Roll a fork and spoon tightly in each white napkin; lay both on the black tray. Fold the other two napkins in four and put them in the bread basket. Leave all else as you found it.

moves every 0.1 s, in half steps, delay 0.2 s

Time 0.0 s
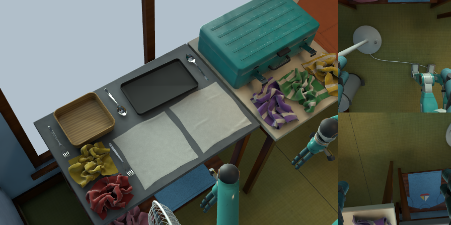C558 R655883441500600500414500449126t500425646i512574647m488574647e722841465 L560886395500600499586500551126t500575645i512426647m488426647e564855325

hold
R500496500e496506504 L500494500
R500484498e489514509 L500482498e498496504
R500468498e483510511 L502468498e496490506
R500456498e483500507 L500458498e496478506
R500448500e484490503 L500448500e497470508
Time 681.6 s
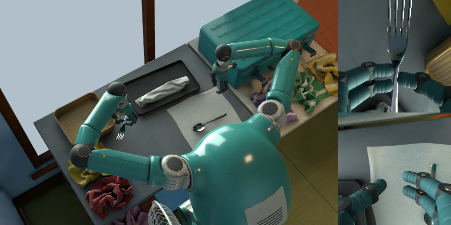C558 R567895533502600498552497414022t500480646i512519647m488519647e639842545 L465896484508600497403508521003t500512629i512492630m488491630e433837415

hold
L530502506500508500500
L559502511500518500500
L571502512500522500500
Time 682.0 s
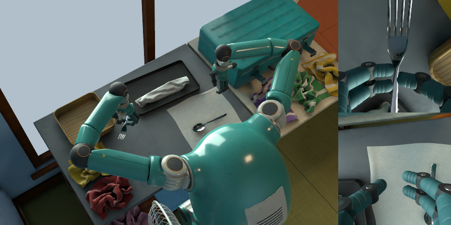C558 R567895533502600498552497414022t500480646i512519647m488519647e639842545 L465896484509600498403509522003t500512629i512492630m488491630e433838415

L569504509500522500500
L569506509500520500500
L571504510500520500500
L571504510500518500500e518496554
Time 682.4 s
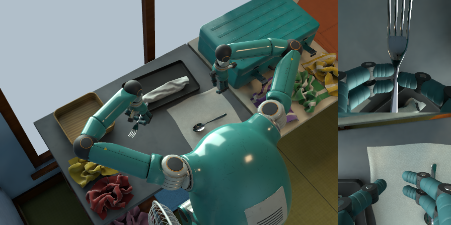C558 R567895533502600498552497414022t500480646i512519647m488519647e639842545 L481897486508600497407509537003t500512629i512492630m488491630e435839424

L571504512500518500500
L571506510500518500500
L573506510500518498500
L573506510500518498500
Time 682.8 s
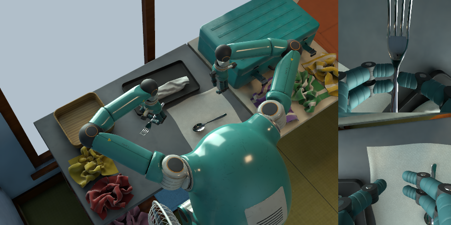C558 R567895533502600498552497414022t500480646i512519647m488519647e639842545 L496898489507600495413508549003t500512629i512492630m488491630e438839436

L571506510500518500500
L571508510500518500500
L571508510500518500500
L571510510500518500500
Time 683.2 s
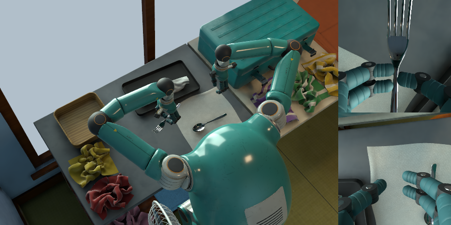C558 R567895533502600498552497414022t500480646i512519647m488519647e639842545 L511900490506600494421508561003t500512629i512492630m488491630e445840450

L571510510500518500500
L569512509500518498500
L569512509500518498500
L567512509500518500500e555500546
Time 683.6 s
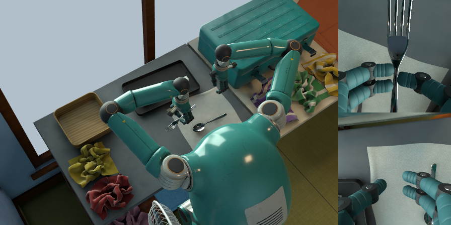C558 R567895533502600498552497414022t500480646i512519647m488519647e639842545 L527902492505600493430509571003t500512629i512492630m488491630e455842462

L567514511500516500500
L565516511502516500500
L563520511502514500500
L561526511500512500500
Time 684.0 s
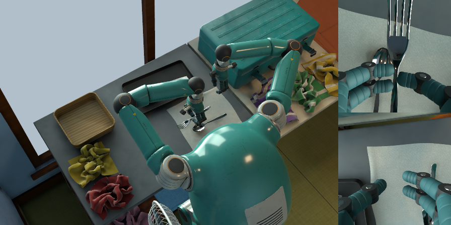C558 R567895533502600498552497414022t500480646i512519647m488519647e639842545 L541905495505600492439509579003t500512629i512492630m488491630e466843473

L559532511500510498500
L547530510500508498500
L534524507
L518512503500502500500
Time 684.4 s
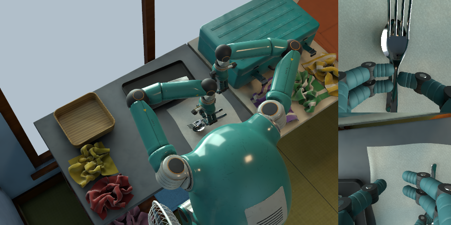C558 R567895533502600498552497414022t500480646i512519647m488519647e639842545 L554911497504600492447509584003t500512629i512492630m488491630e478846480

hold
hold
L498500500
hold
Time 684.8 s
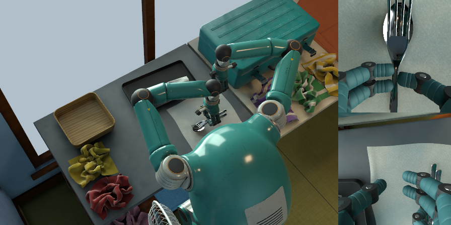C558 R567895533502600498552497414022t500480646i512519647m488519647e639842545 L557913497504600492448509585003t500512629i512492630m488491630e483848482

hold
L500506498
L500510498502502500500
L502512498
L502512498500502500500
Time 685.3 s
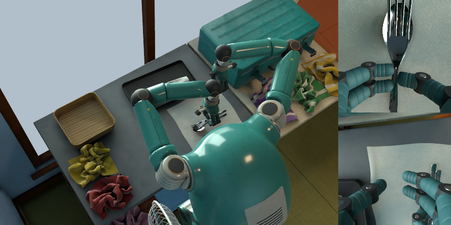C558 R567895533502600498552497414022t500480646i512519647m488519647e639842545 L557913497504600492448509585003t500512629i512492630m488491630e483849482

L500510500
L500508500500502500500
L500508500
L500506500
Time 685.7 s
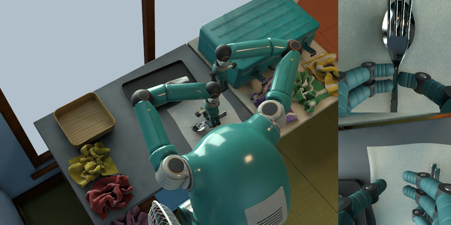C558 R567895533502600498552497414022t500480646i512519647m488519647e639842545 L557916497504600493449509586003t500512629i512492630m488491630e483850482

L500506500
L500506500
hold
L500502500
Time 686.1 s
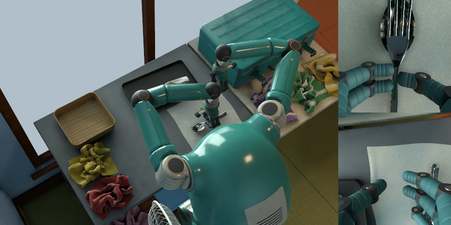C558 R567895533502600498552497414022t500480646i512519647m488519647e639842545 L557917497504600493450508586003t500512629i512492630m488491630e483851482

L500502500
hold
hold
Li500502499m500502499
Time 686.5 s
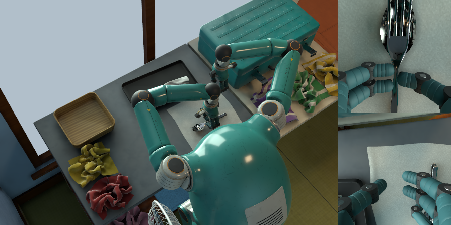C558 R567895533502600498552497414022t500480646i512519647m488519647e639842545 L557918497504600493450508586003t500512629i512492630m488491630e483851482

Lt500499500i500501500m500501500
Lt500501500i500499500m500499500
Lt500502500i500498500m500498500
Lt500504500i500496500m500497500
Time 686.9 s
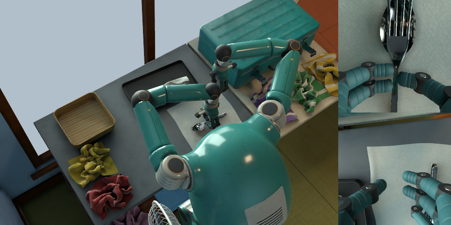C558 R567895533502600498552497414022t500480646i512519647m488519647e639842545 L557918497504600493450508586004t500512630i512491631m488491631e483851482

Lt500505500i500495500m500496500
Lt500507500i500492500m500492500
L500500498t500505500i500493500
L500496498
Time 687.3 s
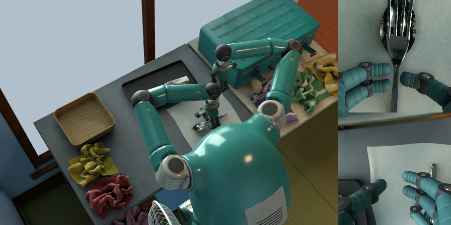C558 R567895533502600498552497414022t500480646i512519647m488519647e639842545 L557918497504600493450508586012t500516630i512487631m488487631e483851482

L500490500
L500484500
L498478500
L498474500
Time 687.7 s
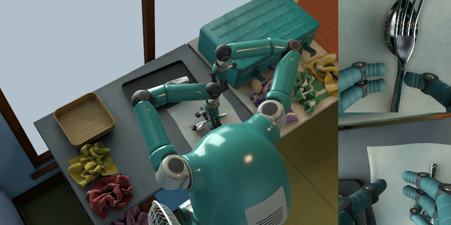C558 R567895533502600498552497414022t500480646i512519647m488519647e639842545 L558917497504600493450508586022t500520630i512481631m488481631e483851482

L498474500
L492474495
L485472493502498500500
L475472492504498502500
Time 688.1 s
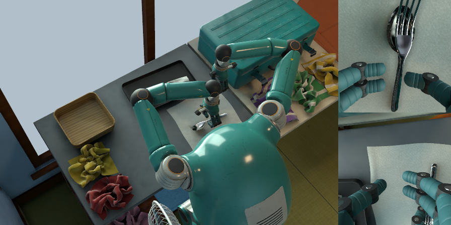C558 R567895533502600498552497414022t500480646i512519647m488519647e639842545 L557911497504600493450508586022t500520630i512481631m488481631e482848482

L467470489
L459470485502500502500
L453474484504500502500
L449478484504498502500
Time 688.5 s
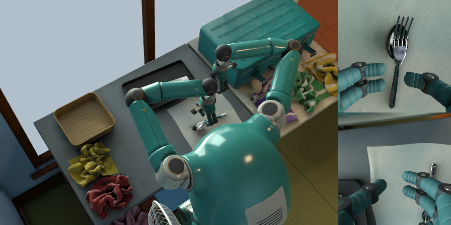C558 R567895533502600498552497414022t500480646i512519647m488519647e639842545 L551905495503600495449506586022t500520630i512481631m488481631e478844479

L447484484
L445490484
L441492485
L435494485500500502500
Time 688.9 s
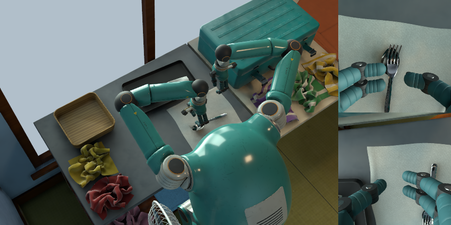C558 R567895533502600498552497414022t500480646i512519647m488519647e639842545 L540901491502600497448503585022t500520630i512481631m488481631e468840473

L429496484e442492447
L423498482e441494439
L425498484e443498437
L453500490
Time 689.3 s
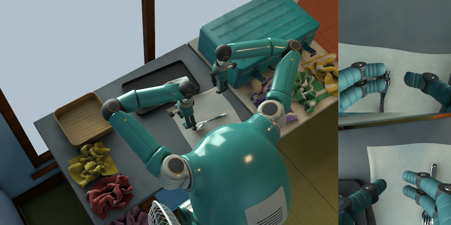C558 R567895533502600498552497414022t500480646i512519647m488519647e639842545 L525900488502600498448503585022t500520630i512481631m488481631e456840464

L482500497
hold
L502500500500500500500
hold
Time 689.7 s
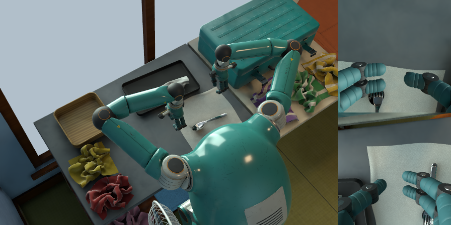C558 R567895533502600498552497414022t500480646i512519647m488519647e639842545 L517900486502600497448503585022t500520630i512481631m488481631e449840455

B494496500
B483490500
L504498498 B470483500
B459477500
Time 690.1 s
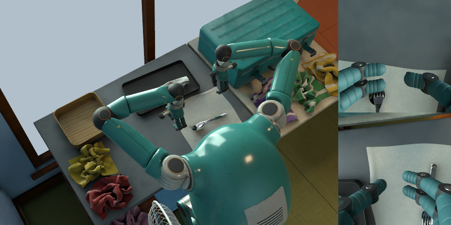C558 R568895533502600497552497414022t500480646i512519647m488519647e640842545 L518900486502600497448504585022t500520630i512481631m488481631e450840455

B451473500
B447471500
B447470500
B449470500
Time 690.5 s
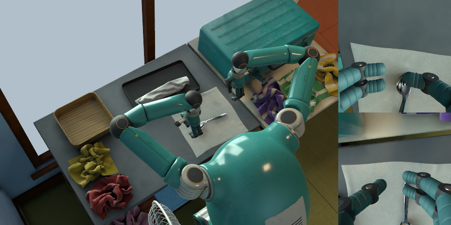C558 R587895523502600497552497414022t500480646i512519647m488519647e656842536 L537900475502600497448503585022t500520630i512481631m488481631e466840446

B454473501
B461478501
B471484500
B483491500
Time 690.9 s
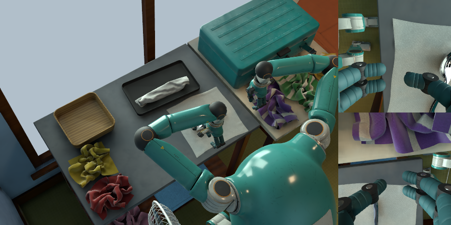C558 R609895511502600498552497415022t500480646i512519647m488519647e678842524 L559899464501600497448503585022t500520630i512481631m488481631e488840434

hold
hold
hold
hold
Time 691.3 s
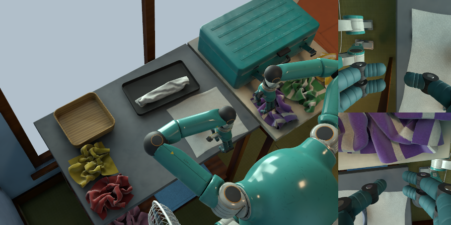C558 R615895507502600498552497415022t500480646i512519647m488519647e687842519 L565899460501600497448503585022t500520630i512481631m488481631e497840429

hold
hold
hold
hold
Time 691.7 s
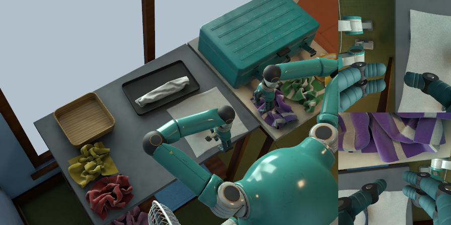C558 R615895508502600498552497415022t500480646i512519647m488519647e686842520 L565900460502600497448503585022t500520630i512481631m488481631e496840429

Lt500504504i500495504m500495504
Lt500519514i500481514m500481514
Lt500538517i500461517m500461517
Lt500547512i500456512m500456512
Li500463503m500463503
Lt500522498
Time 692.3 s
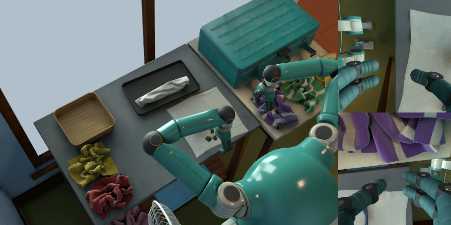C558 R615895508502600498552497415022t500480646i512519647m488519647e687842520 L565900460502600497448503585055t500537643i512464644m488464644e497840429

Li500490498m500490498
hold
Lt500498500i500502500m500502500
R492500493 L492500499t500489500i500511500m500511500
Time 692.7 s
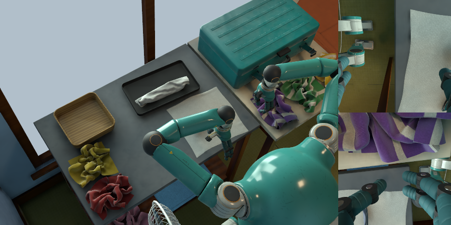C558 R615895508502600498552497415022t500480646i512519647m488519647e687842520 L565900460502600497448503585126t500574646i512428647m488428647e497840429

R485502487 L484500501t500488500i500512500m500512500
R479504482 L478500500t500489500i500511500m500511500
R479504482 L476502500t500492500i500511500m500511500
R479504482 L478502500t500494500i500511500m500511500
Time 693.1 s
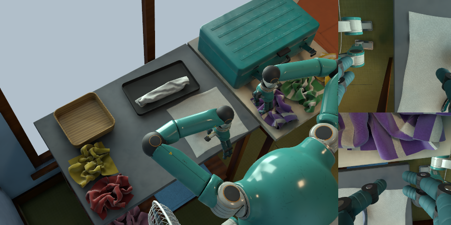C558 R613895506502600498552497415022t500480646i512519647m488519647e685842520 L563900460502600497448503585112t500566646i512436647m488436647e496840428

R479504482 L478502500t500495500i500511500m500511500
R481504484 L480502500t500494499i500511500m500511500
R481504484 L480502500t500493499i500511500m500511500
R483504485 L482502501t500492500i500512500m500511500
